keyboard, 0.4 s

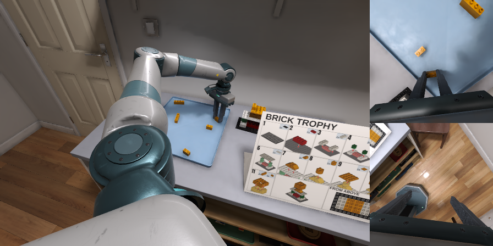R 464 346 -197, 0 100 0, 38 0 -93, 128. L 177 568 687, 0 100 0, -56 0 83, 30. Base. Head 68 41. Camera 592, 0 66 75, 100 0 0

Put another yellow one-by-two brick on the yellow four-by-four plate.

L> d3 r18 s1 e3 x30
